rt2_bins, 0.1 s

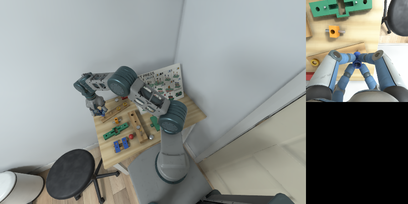R 583 242 104, 0 0 -100, 72 69 0, 20, tips 0 -18 157, 19 0 157, 0 21 157, -20 0 157. Base. Head -28 52. Camera 7 129 794, 54 -29 -79, -47 -88 0

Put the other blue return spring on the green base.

0 119 116 139 128 128 128 247 128 128 128 128 128 128 128 128 128 128 128 128 128 128 128 128 128
